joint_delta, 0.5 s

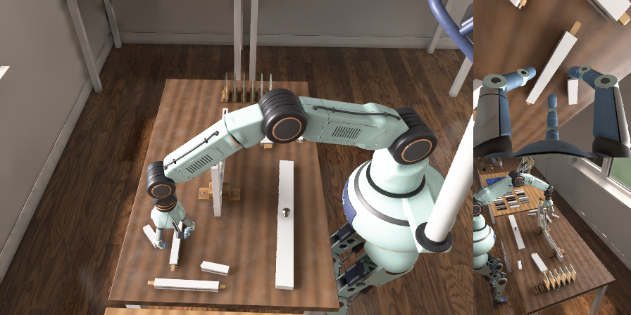R joints -12 59 59 -1 56 12, 630 144 60, -1 1 -100, 100 1 -1, 60, tips 0 -38 146, 33 19 146, -32 19 146. Torso joints 303. Base. Camera 414 805 1097, 2 -69 -72, -100 -3 0

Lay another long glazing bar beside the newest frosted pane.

R501505502501491498499t500500500i500500500m500500500
